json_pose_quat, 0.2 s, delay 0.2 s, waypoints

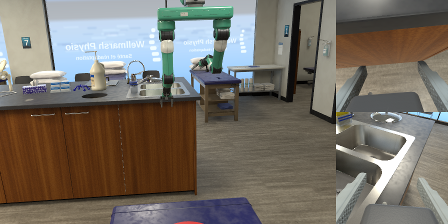R 584 -112 491, 84 34 -42, 38 -93 0, 80. L 329 200 199, 48 0 -88, 0 -100 0, 80. Base. Camera -2038 323 793, 96 -5 -27, -7 -100 -4
{"right": {"position": [0.584, -0.112, 0.491], "rotation": [0.105, -0.827, -0.161, -0.528], "gripper": 0.080}, "left": {"position": [0.329, 0.200, 0.199], "rotation": [0.000, -0.969, 0.000, -0.247], "gripper": 0.080}, "base": [0.000, 0.000, 0.000]}

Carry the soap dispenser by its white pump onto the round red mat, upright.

{"right": {"position": [0.583, -0.112, 0.490]}, "left": {"position": [0.330, 0.200, 0.199]}, "base": [0.017, -0.004, 0.121]}
